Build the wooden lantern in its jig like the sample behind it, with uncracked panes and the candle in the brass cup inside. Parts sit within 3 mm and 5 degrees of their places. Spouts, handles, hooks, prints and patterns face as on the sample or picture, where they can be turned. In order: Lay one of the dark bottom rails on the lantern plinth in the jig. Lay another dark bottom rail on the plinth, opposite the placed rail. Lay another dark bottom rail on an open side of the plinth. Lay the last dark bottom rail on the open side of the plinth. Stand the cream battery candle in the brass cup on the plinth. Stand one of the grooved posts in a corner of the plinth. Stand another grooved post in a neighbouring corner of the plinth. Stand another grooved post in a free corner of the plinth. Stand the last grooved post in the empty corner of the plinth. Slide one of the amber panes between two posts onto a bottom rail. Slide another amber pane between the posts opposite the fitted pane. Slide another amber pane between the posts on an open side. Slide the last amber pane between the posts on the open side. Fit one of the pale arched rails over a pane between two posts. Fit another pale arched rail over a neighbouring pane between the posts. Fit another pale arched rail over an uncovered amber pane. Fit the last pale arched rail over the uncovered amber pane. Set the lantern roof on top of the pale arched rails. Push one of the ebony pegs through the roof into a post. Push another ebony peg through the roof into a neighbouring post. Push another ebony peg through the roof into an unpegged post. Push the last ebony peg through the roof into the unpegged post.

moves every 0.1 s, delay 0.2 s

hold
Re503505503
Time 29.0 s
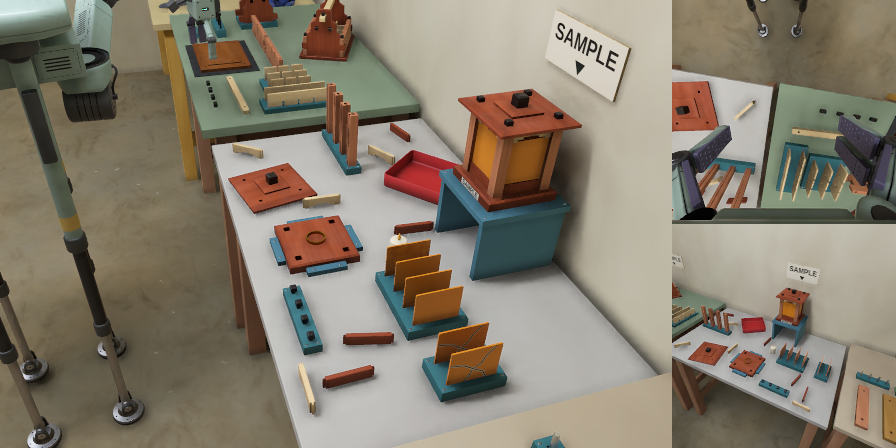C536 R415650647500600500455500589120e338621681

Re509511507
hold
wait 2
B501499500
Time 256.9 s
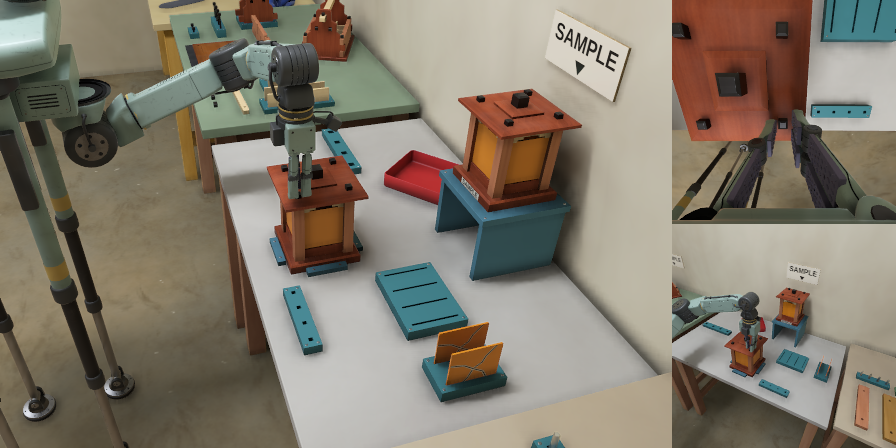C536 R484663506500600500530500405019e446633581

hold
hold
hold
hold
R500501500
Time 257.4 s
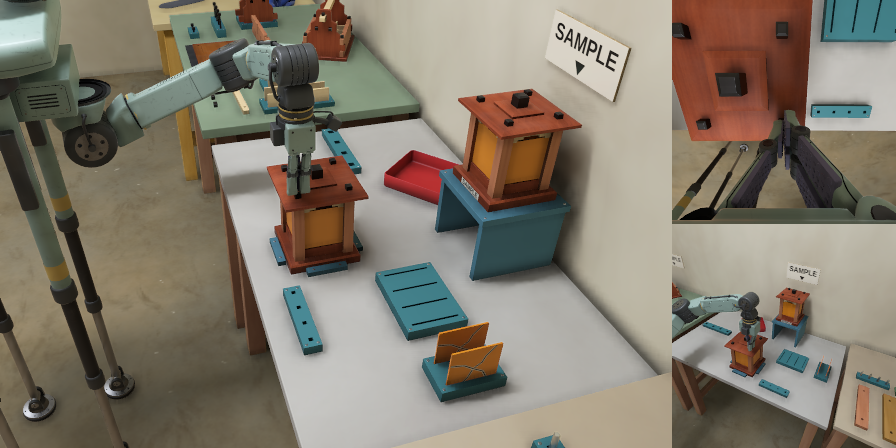C536 R484663506500600500530500405000e446633582

R500505500
R500510500
R500512500
R500515500
R501516500
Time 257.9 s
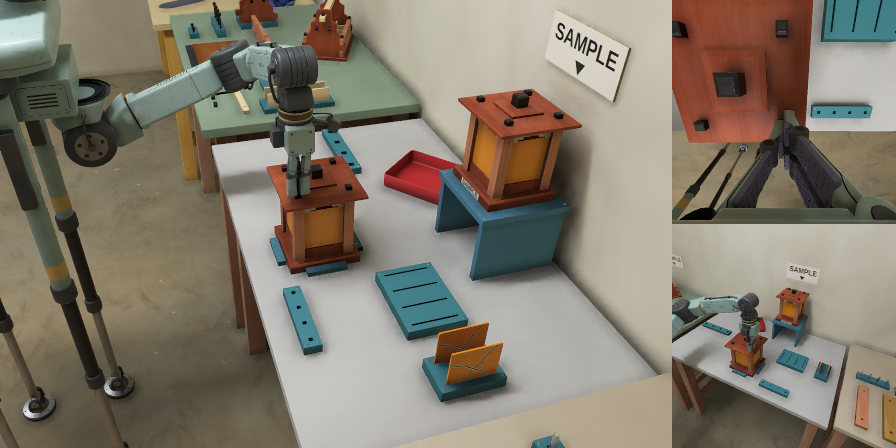C536 R484664506501600500530499405000e446634582

R501515500
R501512500
R501509500
R501506500
R501504500e499498500
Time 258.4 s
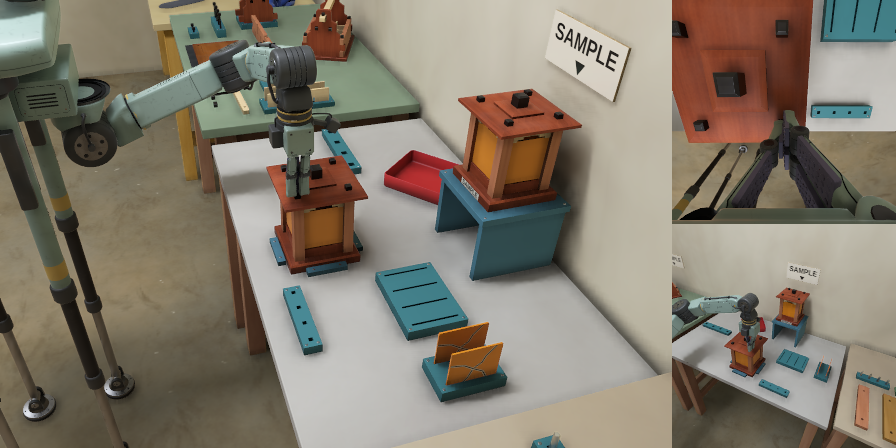C536 R484664506501600500530500405000e446634582

hold
hold
hold
R501496500
R500486501500500500540
R495472502500500500540
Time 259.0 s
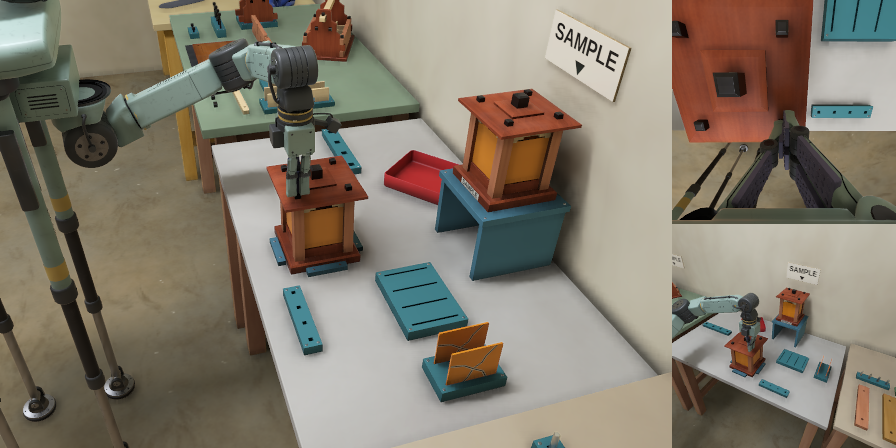C536 R484664506500600500530500405000e446633582

R490463504500500500540e493480496
R481462508500500500540e489478503
R474468511500500500540
R477477510500500500540
R486486507501500500538
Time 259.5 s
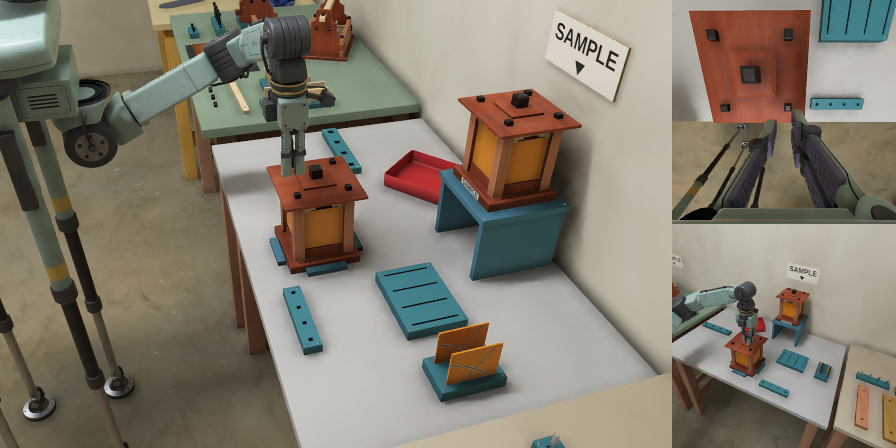C536 R478648508500600500530500405027e441624583

R494495503
hold
R499500500500500501500
R500500500
hold
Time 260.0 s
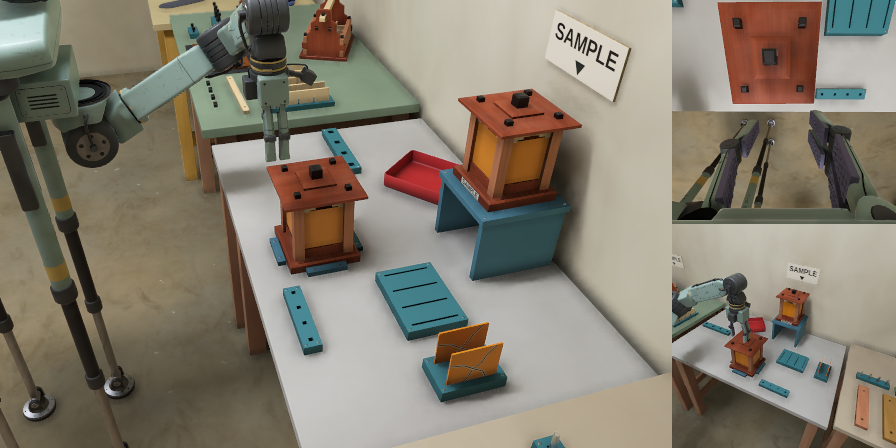C536 R472642510500600500530500405070e440622584

hold
hold
hold
hold
hold
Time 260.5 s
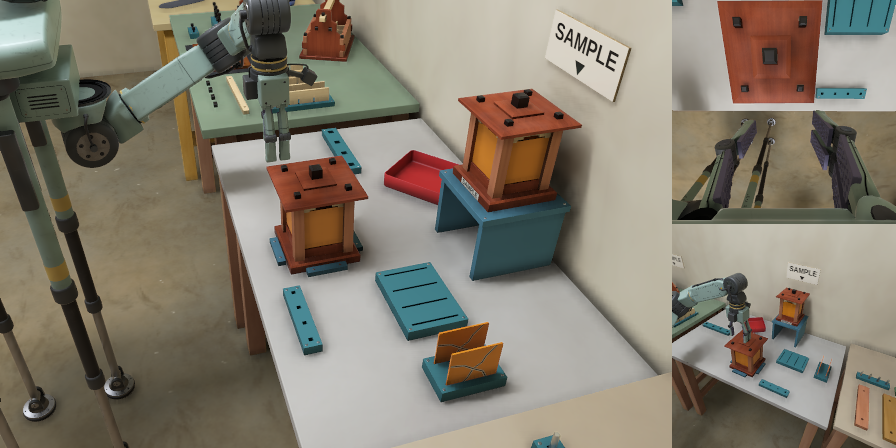C536 R472642510500600500530500405070e440622584

hold
hold
hold
hold
hold
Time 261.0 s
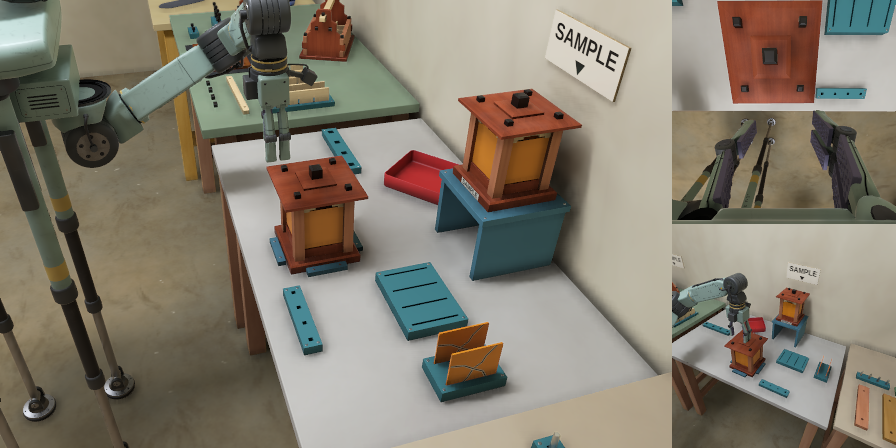C536 R472642510500600500530500405070e440622584

done
